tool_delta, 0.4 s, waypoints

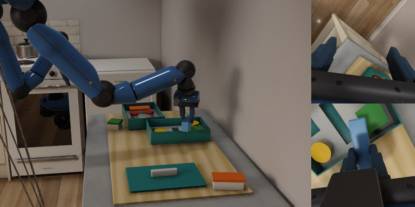R 127 508 1500, 8 96 28, 96 0 -26, 27. L -409 439 1947, 23 93 28, 70 -36 61, 94. Base. Camera 627, 0 28 96, 100 1 0

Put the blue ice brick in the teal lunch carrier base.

R543470512513500457473 L500500500 B500500500
